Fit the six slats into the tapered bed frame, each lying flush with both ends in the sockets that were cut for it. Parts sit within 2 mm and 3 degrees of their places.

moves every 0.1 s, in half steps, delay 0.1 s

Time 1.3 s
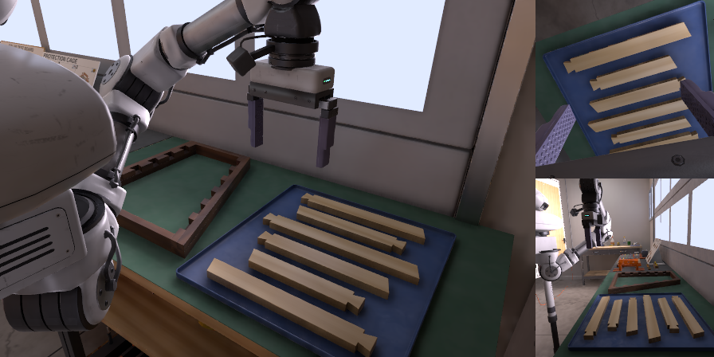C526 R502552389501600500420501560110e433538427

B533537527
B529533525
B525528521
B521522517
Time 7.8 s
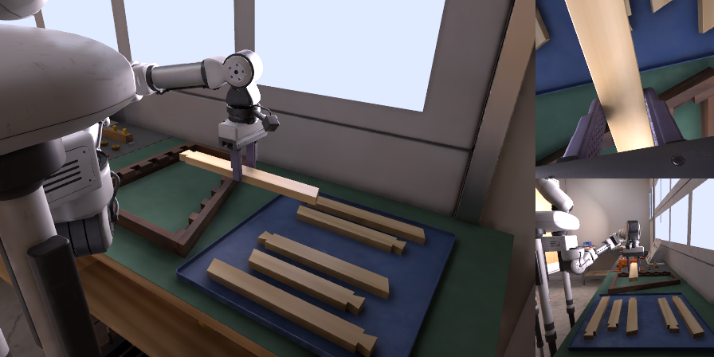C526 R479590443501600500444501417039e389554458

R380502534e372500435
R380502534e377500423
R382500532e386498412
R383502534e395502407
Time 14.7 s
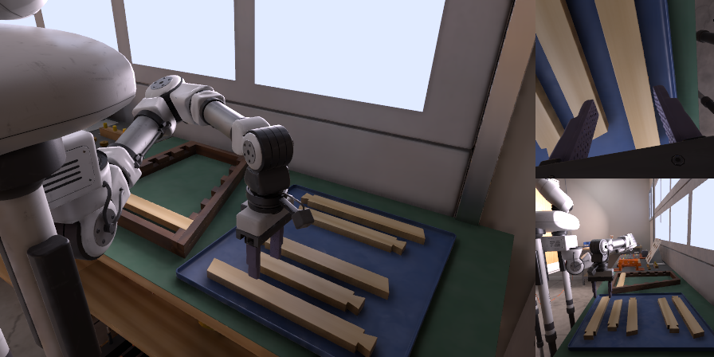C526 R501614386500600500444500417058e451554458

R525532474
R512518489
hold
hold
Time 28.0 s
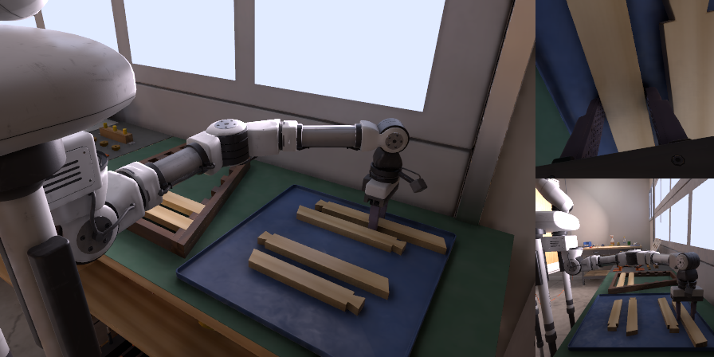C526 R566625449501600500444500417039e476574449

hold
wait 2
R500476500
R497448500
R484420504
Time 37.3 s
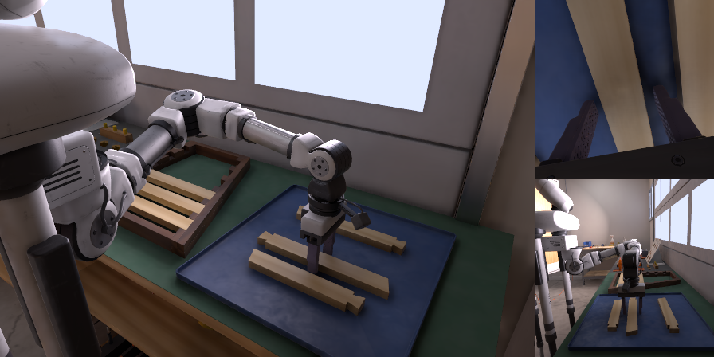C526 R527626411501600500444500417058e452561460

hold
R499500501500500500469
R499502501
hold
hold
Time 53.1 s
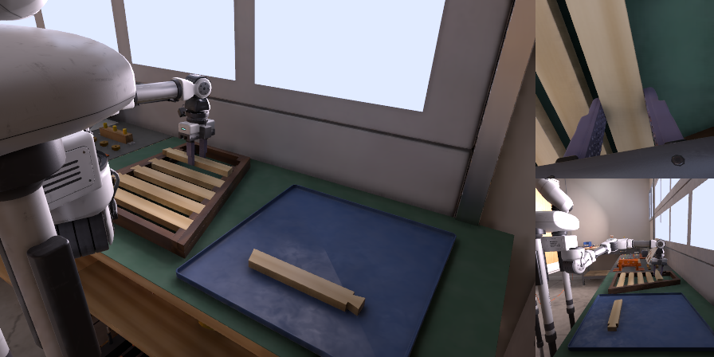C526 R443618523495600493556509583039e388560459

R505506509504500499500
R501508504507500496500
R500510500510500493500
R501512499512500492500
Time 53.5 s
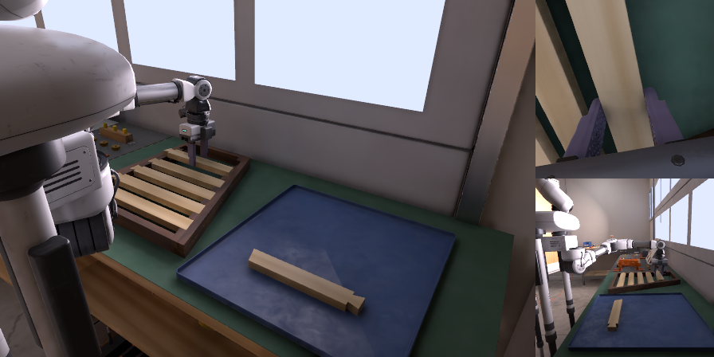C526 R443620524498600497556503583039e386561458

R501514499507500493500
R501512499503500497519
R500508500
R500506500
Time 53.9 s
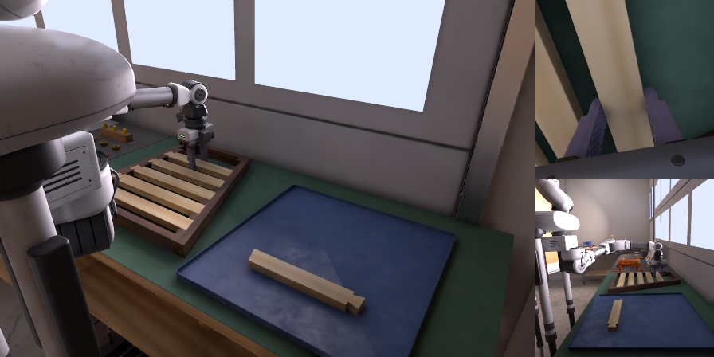C526 R443622524500600501556499583039e383562457

hold
hold
hold
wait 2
R500476500
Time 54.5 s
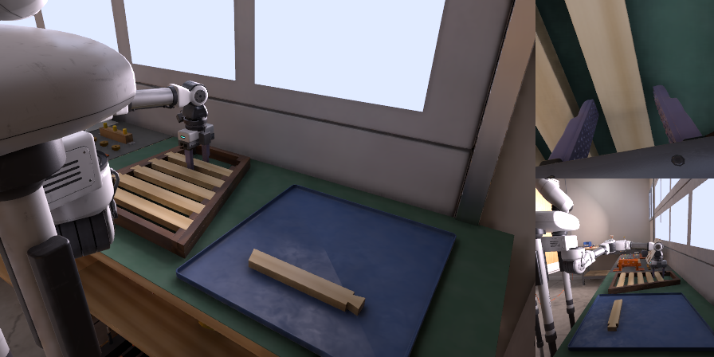C526 R443623524500600501556499583058e383562457

R502452496500504500500
R513436473500522500500
R528438448500542500500
R544452422500558500500
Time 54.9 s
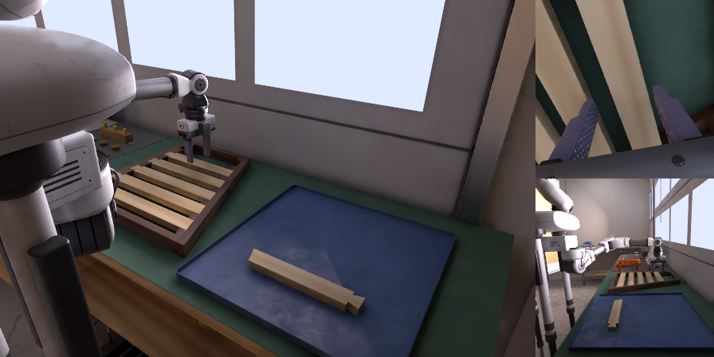C526 R446611518500600501568499573058e382556455

R553468405499566499500
R556482400499570499500
R558490398500572500500e496502498
R558494395500572500500
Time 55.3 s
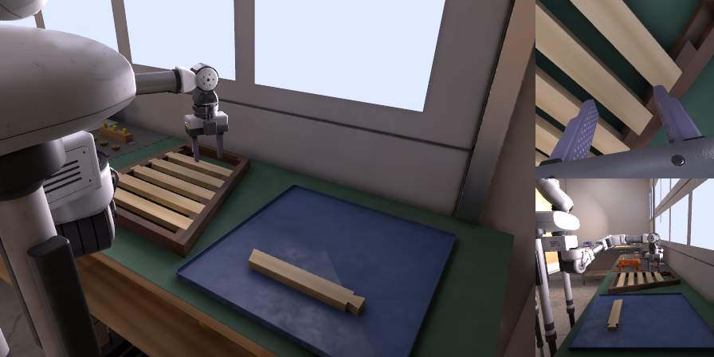C526 R458606497501600501595499530058e380553453

R558494395497570500500
R558496395497570500500
R561498395499572499500
R559498397500572500500
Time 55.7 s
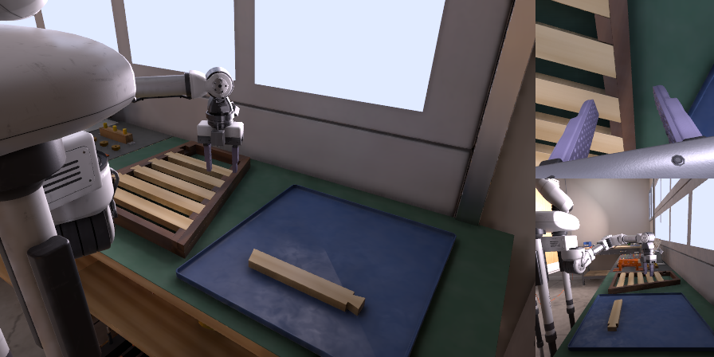C526 R471605475501600501597499478058e383554455

R559498397499570501500
R558500395497570500500
R558502395499570499500
R558504398499570499500
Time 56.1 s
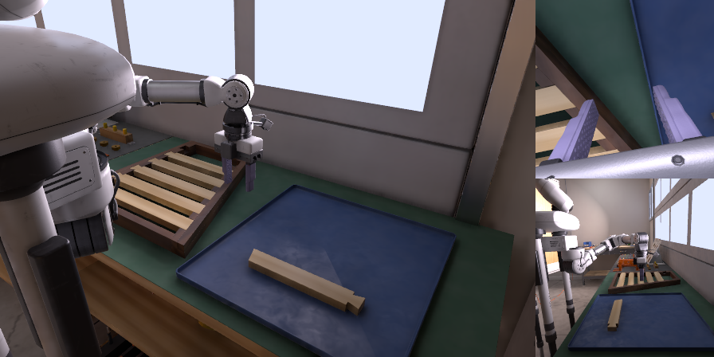C526 R484605452501600500573500431058e394554460

R558504398500570500500e581512525
R559506397500570500500
R559506397499570499500
R556508397499570499500
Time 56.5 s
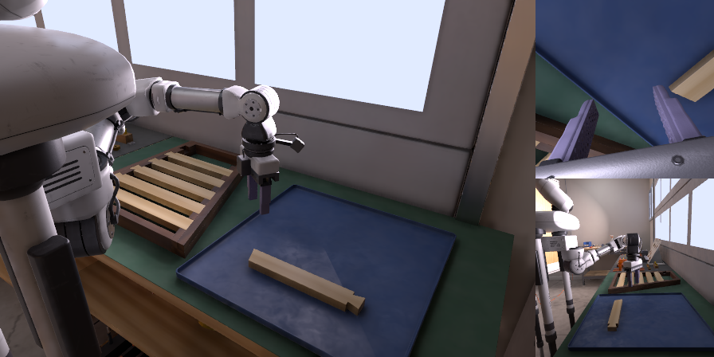C526 R496607430501600500528500404058e413556464

R556512397500570500500
R558520398500572500500
R556526400500570500500
R549532412497562500500
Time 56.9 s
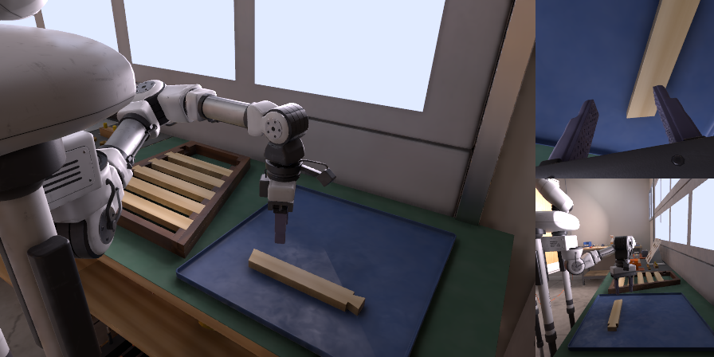C526 R509611408500600501475501403058e438558463

R540536429499554499500
R527536450499542499500
R516530468500528500500
R507518487500514500500
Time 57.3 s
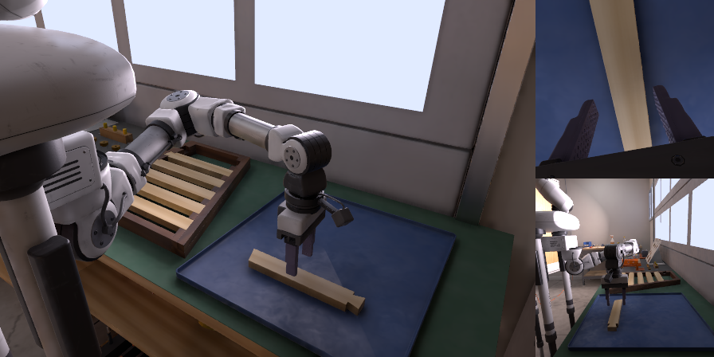C526 R515618397500600500446500416058e452562460

R502506496
hold
hold
R500520503
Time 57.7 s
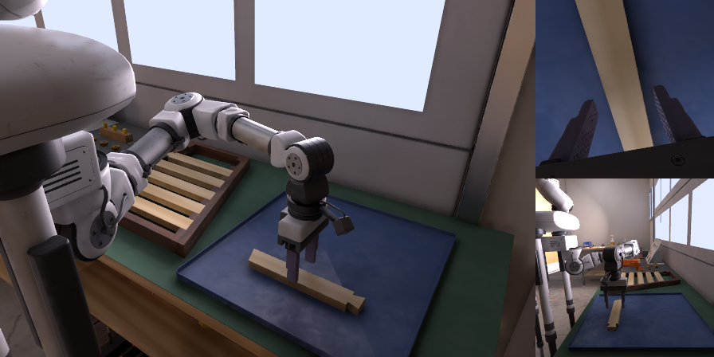C526 R516619396501600500444500417058e452563460

R498538504e500526506
R497538503
R500524500
R500510500
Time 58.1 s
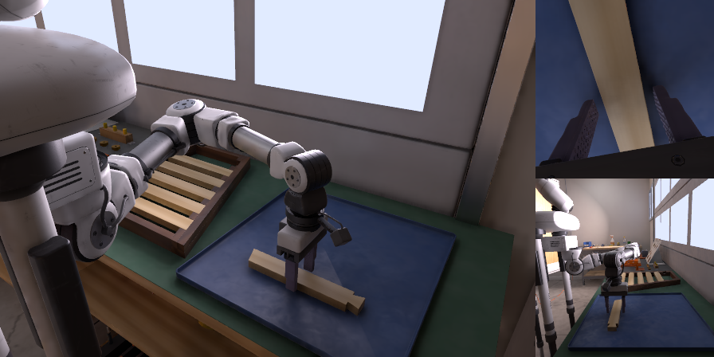C526 R515626397501600500444500417058e453567461

R500504500
hold
R500500500500500500470
hold
R500500500
hold
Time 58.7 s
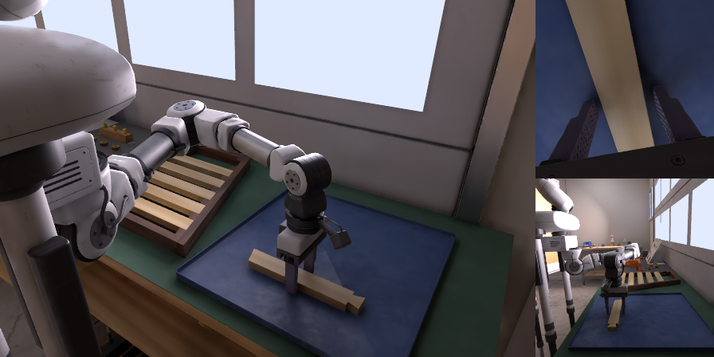C526 R515626397501600500444500417058e453567461

hold
hold
hold
hold
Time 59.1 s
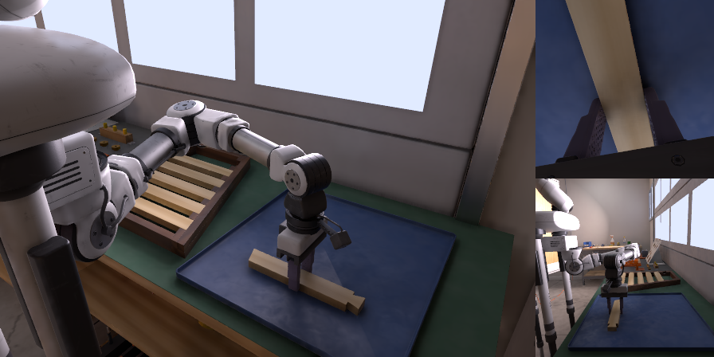C526 R515626397501600500444500417039e453567461

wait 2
R500478500
R498454504500498500500
R492432518500488500500
R483426538500476500500
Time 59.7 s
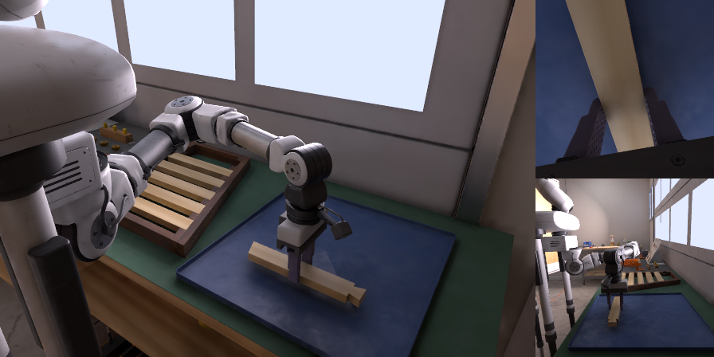C526 R515618398501600500447500415039e450563461

R473436564500458500500
R462454585500442500500
R458470595500434500500
R455482598500432500500
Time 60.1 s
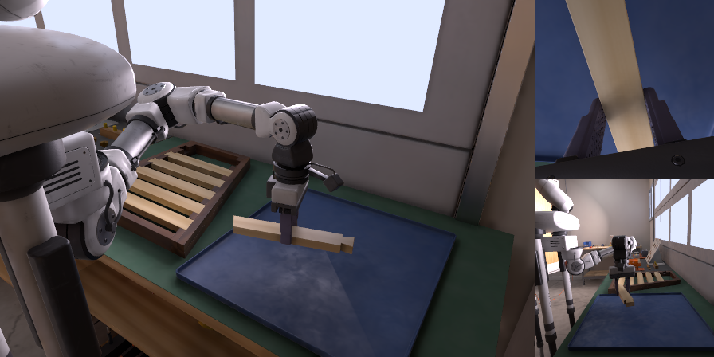C526 R507607415501600500484500401039e432557464

R456488599499432501500
R455492601500434503500
R455496601501434501500e418498495
R454496599501434501500
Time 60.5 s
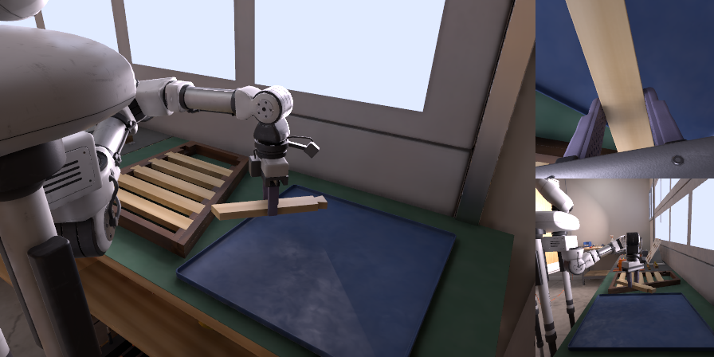C526 R497605436501600500533499406039e412556464

R455496601500434500500
R456498599500434500500
R456500599501434501500
R455500601501434501500
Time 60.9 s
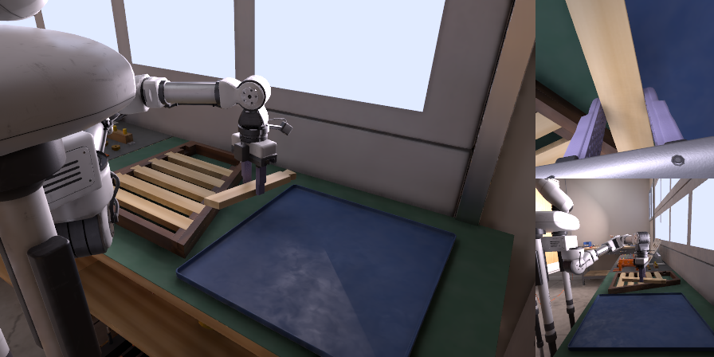C526 R487605458501600499575499433039e398555461

R455500601501432499500
R456500599501432499500
R456502599501434501500
R456502599501434501500
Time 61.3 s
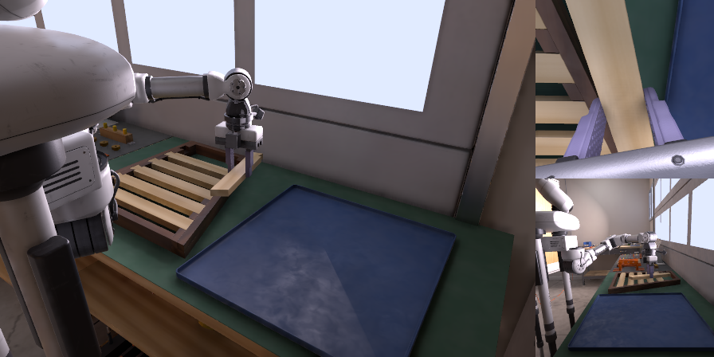C526 R478605479501600500598499478039e390553458

R456502599500434500500
R455502598500434500500
R454504599501434501500
R455506601501434501500
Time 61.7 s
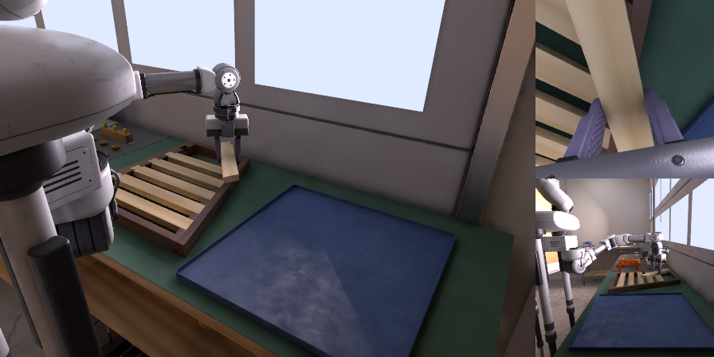C526 R468605501501600500596499528039e389553457

R456506599501434501500
R458504598501436501500
R462504588503442500500
R467504576503448500500
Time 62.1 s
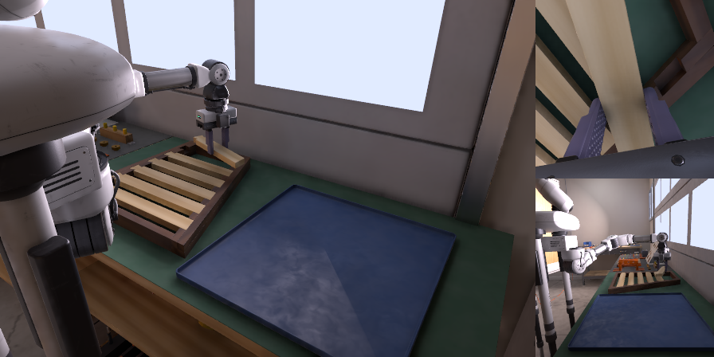C526 R458606522501600500573499569039e393554459

R476504559501460501500
R483502541500474500500
R494500520500488500500
hold
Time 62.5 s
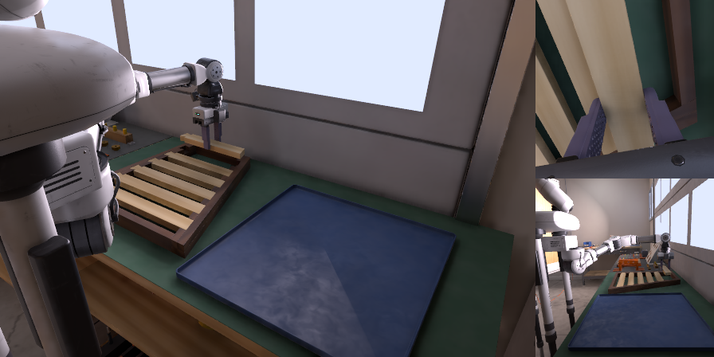C526 R454607531501600500556499583039e397556461

hold
R500500500
R499500501500500500500
R491504514497500503500
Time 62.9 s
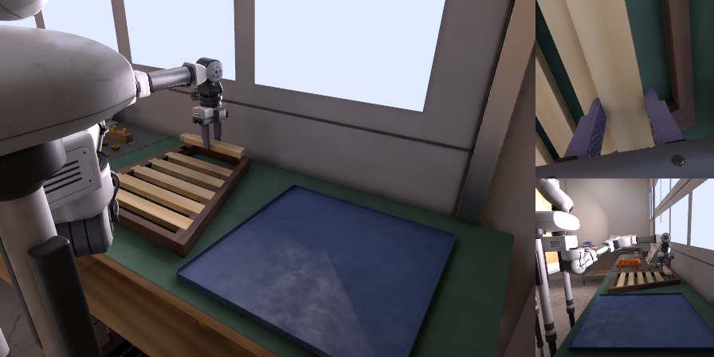C526 R454607531501600501556499583039e398556461

R484512526494500506500
R482530531490500507500
R484544526490500507500
R488544517494500506500
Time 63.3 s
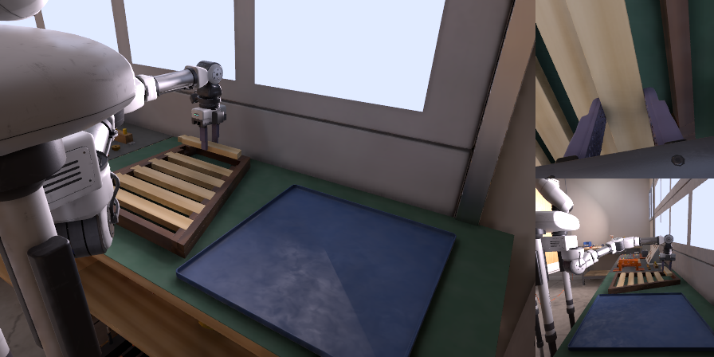C526 R450613537497600494556507583039e405561464

R496534507
R500520500
R500510500
R499504501
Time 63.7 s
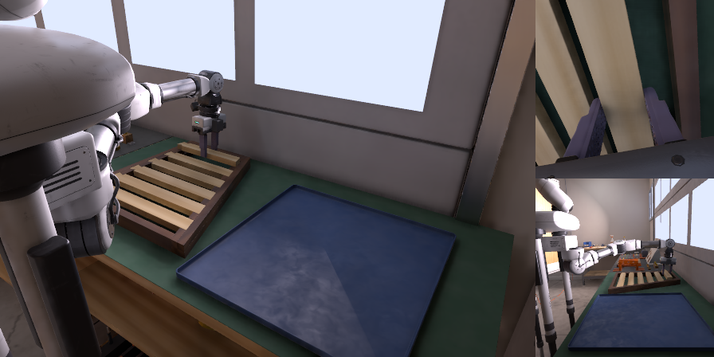C526 R450617538496600494556507583039e406563465

R500506506
R503504511
R507504513
R507506510503502497500
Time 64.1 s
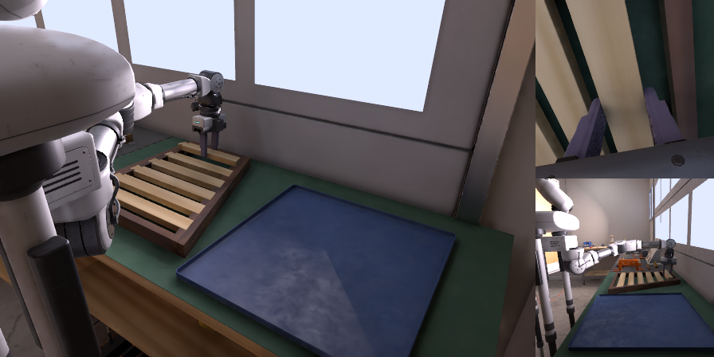C526 R450618540495600493556508583039e409564466

R504508504506502494500
R501510501510500493500
R501514499512500492500
R501514499509500492500
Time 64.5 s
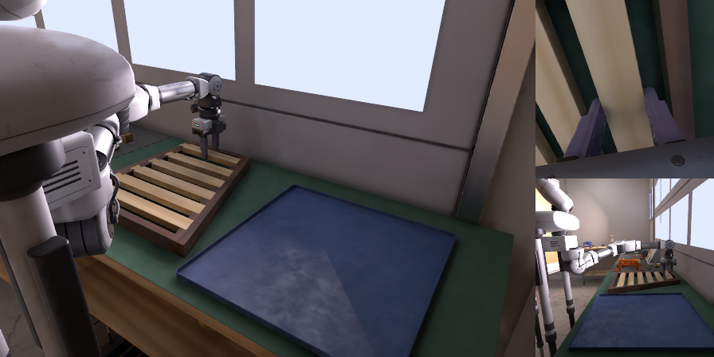C526 R450620540499600500556501583039e402564465

R501510499503500497519
R500508500500500500500
R500506500
hold
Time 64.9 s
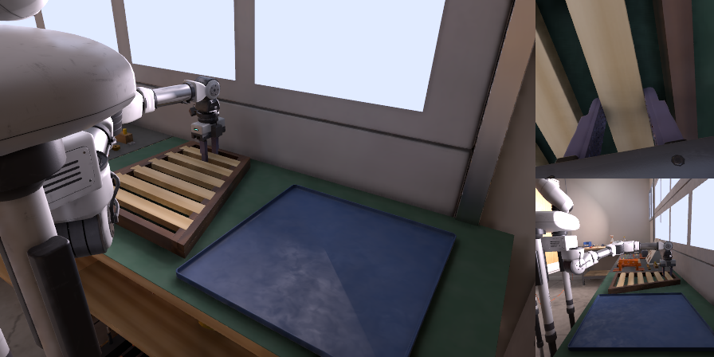C526 R450622540501600501556498583044e401565464

hold
hold
R500500500
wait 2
R500482500
R500462500
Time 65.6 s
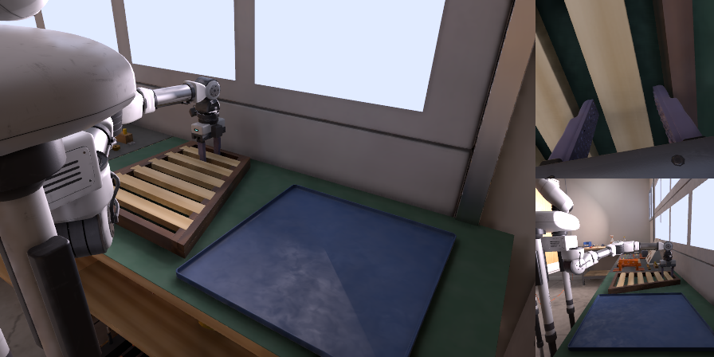C526 R450622540501600501556499583058e401564464

R500436497
R497422491
R495418480
R491422467
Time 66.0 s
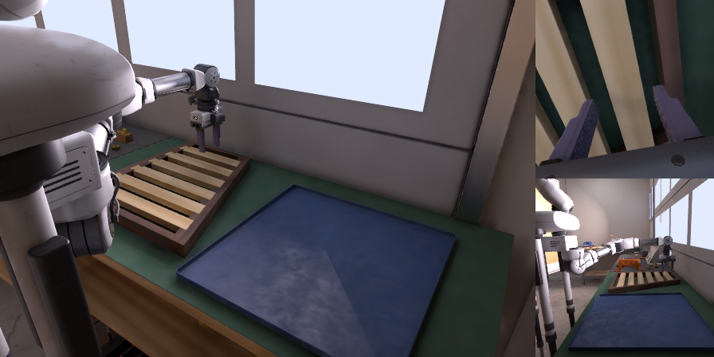C526 R450608538501600501556498583058e401557462

R487426454
R487434449
R488448456
R491466467
